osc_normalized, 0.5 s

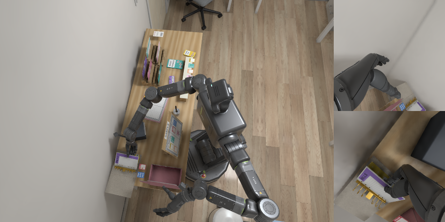R 612 -73 42, 42 74 -53, -17 -51 -84, 1, tips 16 36 124, 21 52 126, 4 52 125, -12 51 122, -27 50 109. L 464 325 465, 62 -54 -58, -64 -77 2, 96, tips 15 12 123, 21 -106 124, 4 -106 125, -13 -107 122, -28 -104 102. Base. Camera 385 420 1705, -8 -40 -91, -94 33 -6

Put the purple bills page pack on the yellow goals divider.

[0.000, 0.000, 0.000, 0.000, 0.000, 0.000, 0.54, -0.005, -0.057, 0.001, 0.000, 0.084, -0.004, 0.000, 0.062, 0.001, 0.001, 0.075, 0.000, 0.001, 0.080, 0.000, 0.000, 0.000, 0.000, 0.000, 0.000, 0.000, -1.00, 0.000, 0.000, 0.000, 0.000, 0.000, 0.000, 0.000, 0.000, 0.000, 0.000, 0.000, 0.000, 0.000, 0.000, 0.000, 0.000, 0.000, 0.000]
